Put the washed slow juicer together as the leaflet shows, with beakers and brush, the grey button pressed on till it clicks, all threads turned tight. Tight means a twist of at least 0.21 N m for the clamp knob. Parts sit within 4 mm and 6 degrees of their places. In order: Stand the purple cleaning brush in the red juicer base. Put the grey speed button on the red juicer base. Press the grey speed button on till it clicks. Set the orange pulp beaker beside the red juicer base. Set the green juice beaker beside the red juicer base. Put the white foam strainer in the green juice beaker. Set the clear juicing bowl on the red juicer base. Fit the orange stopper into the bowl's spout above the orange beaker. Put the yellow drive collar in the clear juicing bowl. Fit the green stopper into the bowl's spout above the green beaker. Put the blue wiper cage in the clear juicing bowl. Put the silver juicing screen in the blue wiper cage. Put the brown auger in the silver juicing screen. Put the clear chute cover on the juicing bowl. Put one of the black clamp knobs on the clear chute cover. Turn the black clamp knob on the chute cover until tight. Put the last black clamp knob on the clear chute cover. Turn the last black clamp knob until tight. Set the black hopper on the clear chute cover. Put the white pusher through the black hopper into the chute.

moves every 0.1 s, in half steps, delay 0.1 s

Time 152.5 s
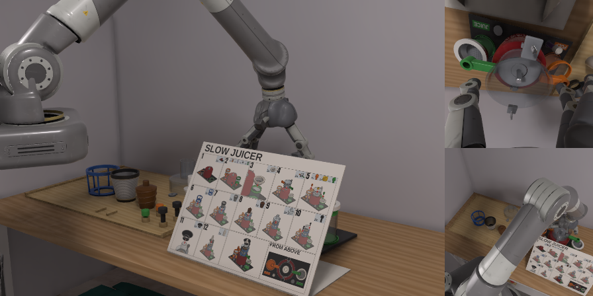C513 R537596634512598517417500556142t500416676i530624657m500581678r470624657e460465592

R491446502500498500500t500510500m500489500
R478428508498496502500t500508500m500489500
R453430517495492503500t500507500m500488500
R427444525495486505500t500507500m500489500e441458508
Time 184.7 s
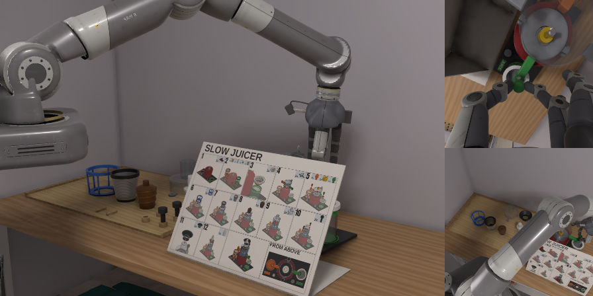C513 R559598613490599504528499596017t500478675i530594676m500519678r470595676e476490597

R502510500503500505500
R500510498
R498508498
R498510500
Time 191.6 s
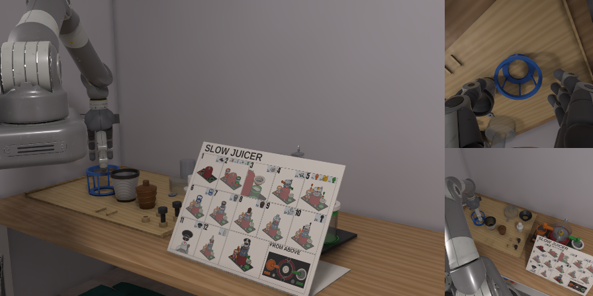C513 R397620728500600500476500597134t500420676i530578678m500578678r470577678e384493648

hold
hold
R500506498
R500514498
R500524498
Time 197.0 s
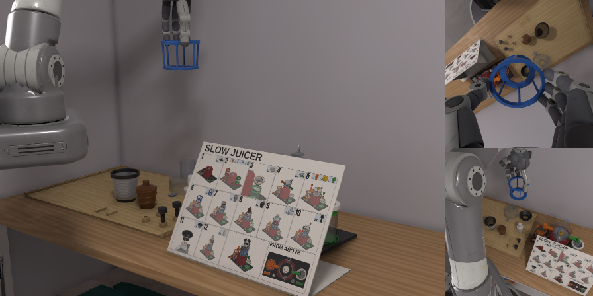C513 R474517676500600500476500597108t500430676i530554678m500562678r470554678e410443601

R607478429
R610484428
R610494428
R607506429
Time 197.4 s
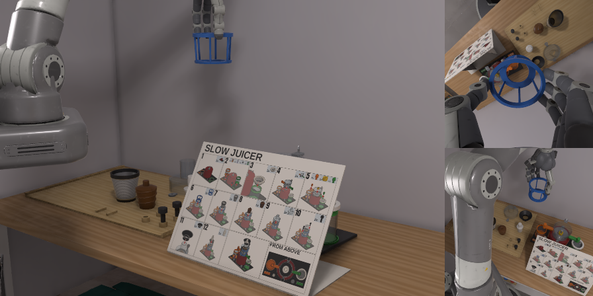C513 R498513661500600500476500597108t500430676i530554678m500562678r470554678e420445600

R605520431
R603534432e553526509
R597554437e553528511
R586574443e551528509
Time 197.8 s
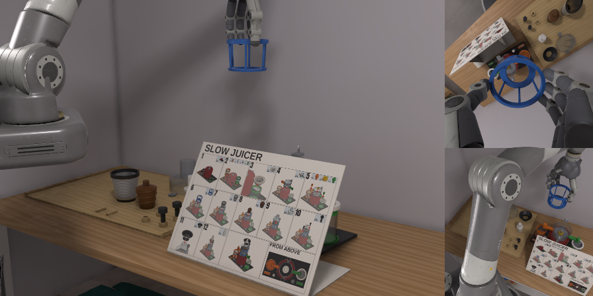C513 R521521646499600500476500597108t500430676i530554678m500562678r470554678e433450602

R572592450
R557606461
R543616472
R528624484
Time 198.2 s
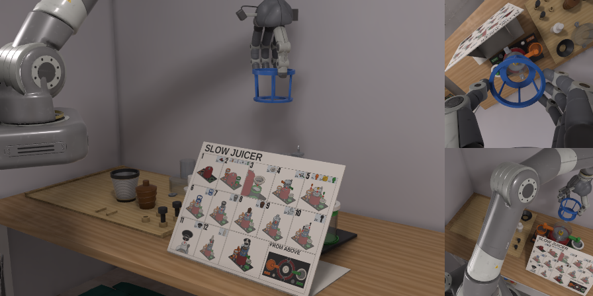C513 R534544636499600500476500597108t500430676i530554678m500562678r470554678e443457604

R514620491e522530521
R507610495e518528522
R500598500e517524518
R498588500e515524516
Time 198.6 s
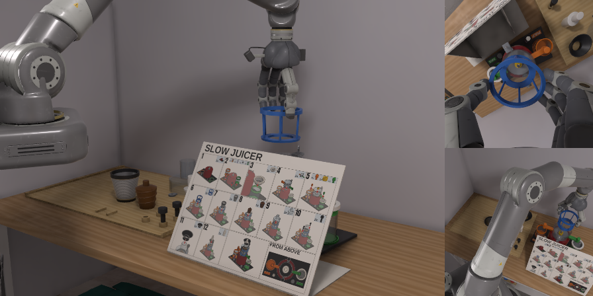C513 R537568635500600500476500597108t500430676i530554678m500562678r470554678e449464608

R498576500e513522515
R498562502e512520513
R497548503
R498536502
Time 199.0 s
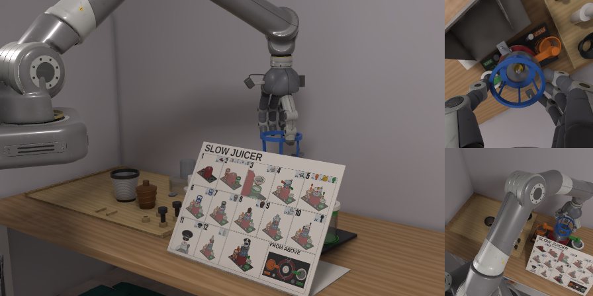C513 R537583635500600500476500597108t500430676i530554678m500562678r470554678e452469611

R498524500
R500510500
R500502500
hold
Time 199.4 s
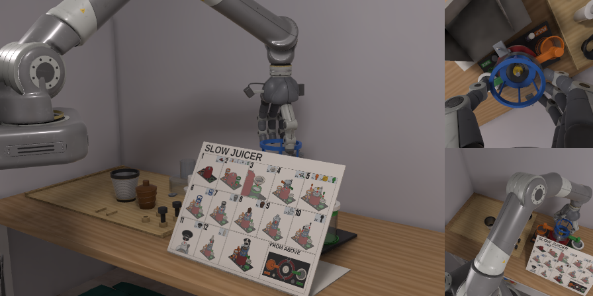C513 R537586635500600500476500597108t500430676i530554678m500562678r470554678e453470611

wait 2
R500500500
R500504500502500500500
R498508502
R498510500
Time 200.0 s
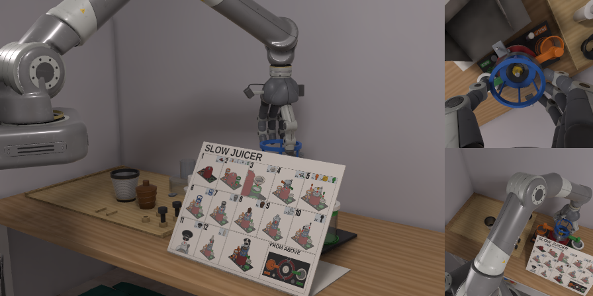C513 R537587635500600501476499597108t500430676i530554678m500562678r470554678e453470611

R500510500500500498500
R500510500
R500510500
R500512498
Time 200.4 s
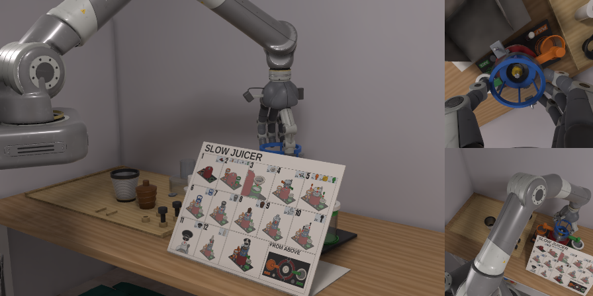C513 R537589635501600501476499597108t500430676i530554678m500562678r470554678e454471611

R500510498
R500510500
R500506500
R500502500
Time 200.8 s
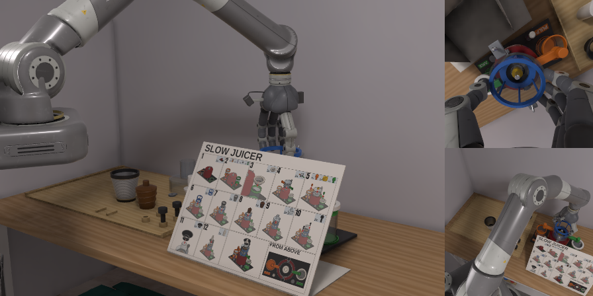C513 R537592635501600501476499597108t500430676i530554678m500562678r470554678e454472612

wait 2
Rt500510501i500495500m500495500r500495500
R500500500t500501500i500499500m500500501r500499500
Rt500498500i500502500m500501500r500501500
Rt500497500i500503500m500503500r500503500
Rt500497500i500504500m500504500r500504500
Rt500495500i500512500m500507500r500513500
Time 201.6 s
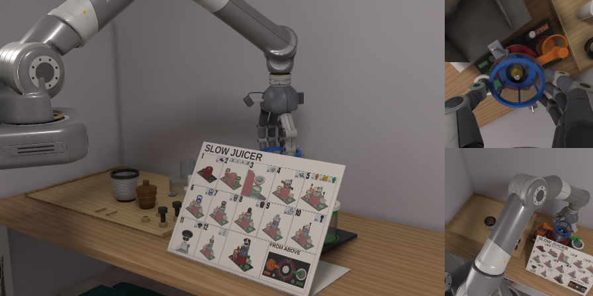C513 R537592635501600501476499597113t500427675i530556678m500564678r470556678e454472612

Rt500493500i500517500m500511500r500517500
Rt500497500i500514500m500507500
hold
hold
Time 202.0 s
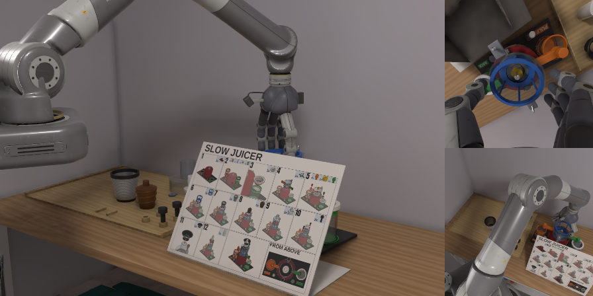C513 R537592635501600501476499597127t500423676i530572678m500574678r470572678e454472612

Rt500501501
hold
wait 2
R500488500t500505500i500497500m500496500r500496500
R498474500i500496500r500495500
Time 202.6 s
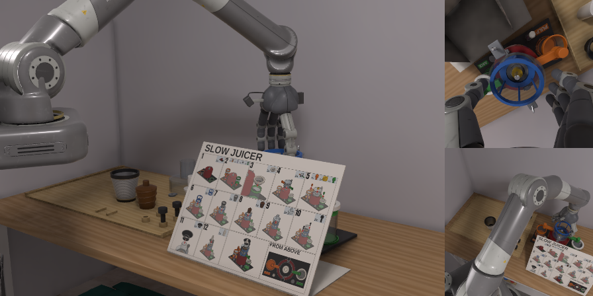C513 R537591635501600501476499597125t500425676i530573678m500573678r470573678e454472612

R491462504m500496500
R479462512t500503500i500496500m500497500r500497500
R455474527
R429490544t500499500i500499500m500499500e449474518
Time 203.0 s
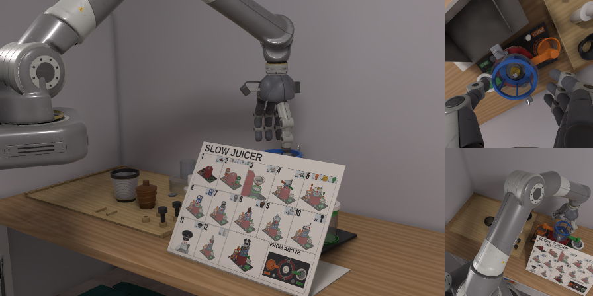C513 R530584639501600501476499597116t500429676i530568678m500569678r470568678e449466611

R406504555t500505500i500497500m500496500r500496500e439476526
R395516561t500499500i500499500m500499500r500499500
R392522563t500506500i500496500m500496500r500496500
R392520565t500500499i500501500m500501500r500502500
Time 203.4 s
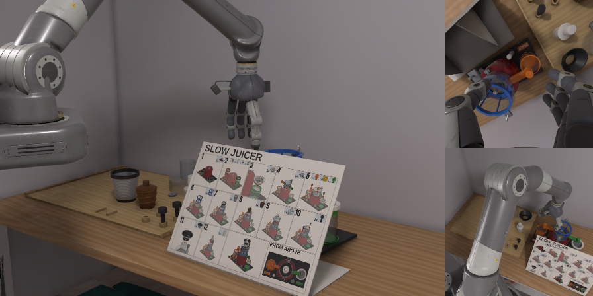C513 R510586651501600501477499597113t500430676i530566678m500567678r470566678e435461616

R392520565
R392520565e441494526
R392522565t500499500r500501500
R392522565500500502500
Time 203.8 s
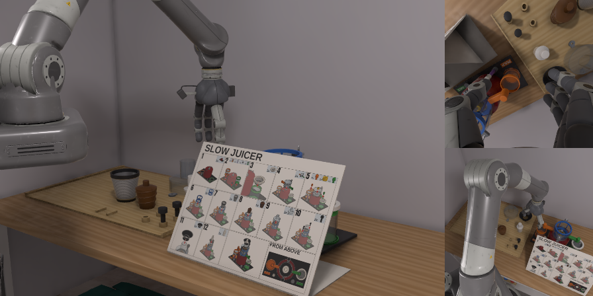C513 R486591666501600501477500597113t500431676i530567678m500567678r470567678e422459621

R392522563
R392522563
R390522564e441512526
R390520564e439516528
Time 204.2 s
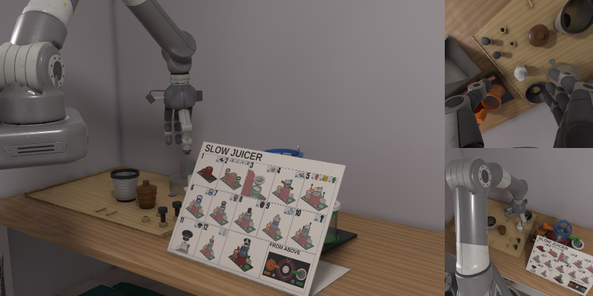C513 R462596680501600500477500597113t500430676i530567678m500567678r470567678e410461627

R392520565
R392522563
R394524563
R397528562
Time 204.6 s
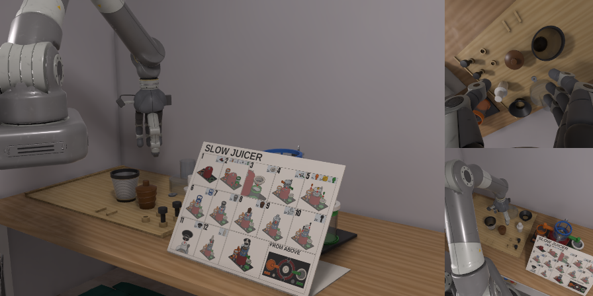C513 R438601694501600500477500597113t500430676i530567678m500567678r470567678e398466632

R406536557
R420546546500500502500e458544532
R447548529
R472544516
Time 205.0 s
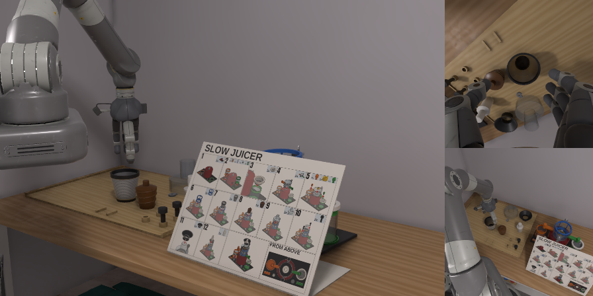C513 R420612705500600499477501597113t500431676i530567678m500567678r470567678e389475639

R490536506
R498528502
R500516500
R500506498
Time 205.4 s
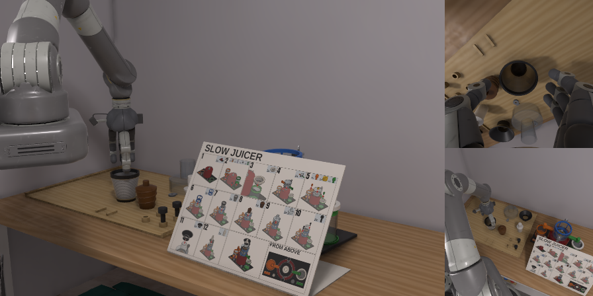C513 R419617706500600500477500597113t500431676i530567678m500567678r470567678e389479642

R500502498
hold
hold
R500506498
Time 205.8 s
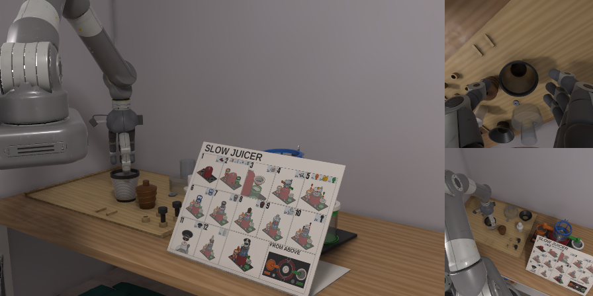C513 R419617705500600500477500597113t500431676i530567678m500567678r470567678e389479642

R500514498
R500522498
R500526498
R500522498
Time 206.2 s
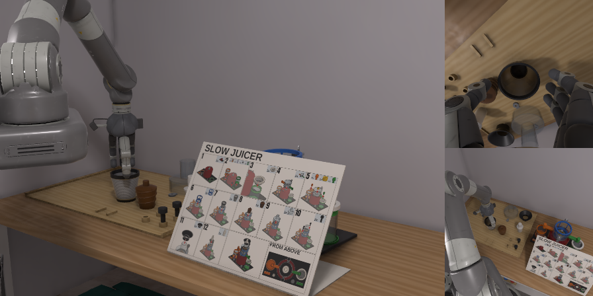C513 R419622705500600500477500597113t500431676i530567678m500567678r470567678e390481643

R500514500
R500506500
hold
hold
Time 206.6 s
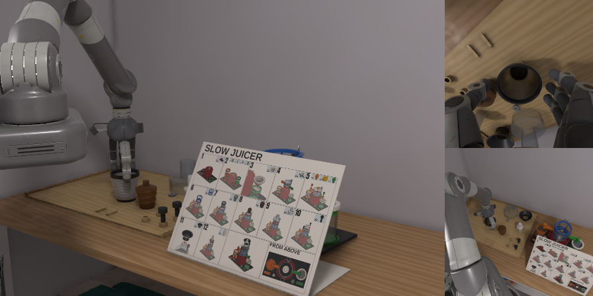C513 R419624705500600500477500597113t500431676i530567678m500567678r470567678e390483644

Rt500505500i500497500m500496500r500496500
Rt500513500i500489500m500488500r500488500
Rt500512500i500489500r500488500
Ri500489500m500488500r500488500
Rt500505500i500488500m500488500r500488500
Rt500493500i500488500m500501500r500488500
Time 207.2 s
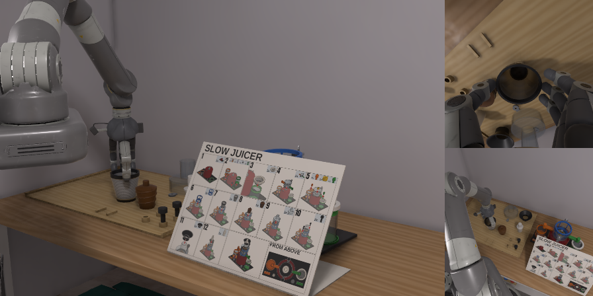C513 R419624705500600500477500597091t500441676i530555678m500556678r470554678e390482644

Rt500492500i500489500m500502500r500490500
Rt500502500i500501500m500498500r500501500
Rt500514500i500498500m500490500r500497500
Rt500521499i500496499m500486499r500495499
